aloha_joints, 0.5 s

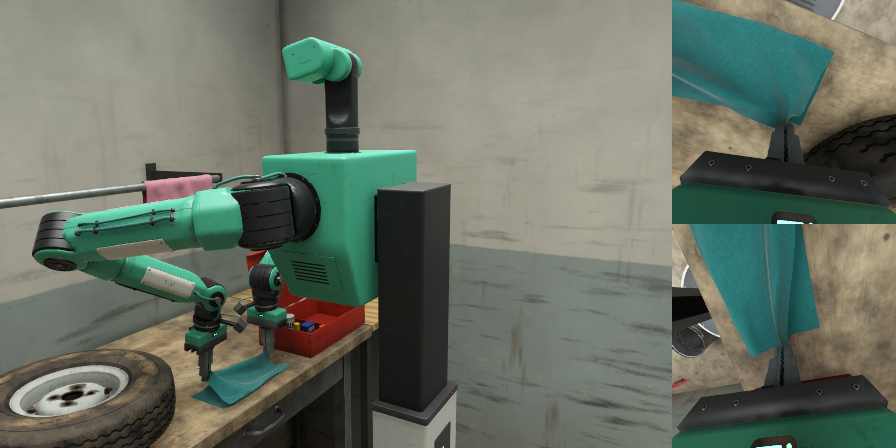R joints 78 30 -121 120 -120 65 11, 380 -107 50, 0 0 -100, 100 -2 0, 2. L joints 83 26 -125 119 -124 63 -68, 416 100 59, 12 2 -99, -13 99 0, 2. Torso joints 829. Base. Camera -547 971 656, 53 -83 -17, -84 -54 -2
[1.454, 0.460, -2.183, 2.072, -2.159, 1.105, -1.182, 0.02, 1.365, 0.518, -2.117, 2.095, -2.096, 1.136, 0.195, 0.02, 0.829, 0.000, 0.000, 0.000]

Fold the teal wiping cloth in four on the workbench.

[1.395, 0.480, -2.205, 2.027, -2.244, 1.081, -1.143, 0.02, 1.334, 0.469, -2.125, 2.017, -2.102, 1.100, 0.107, 0.02, 0.829, 0.000, 0.000, 0.000]
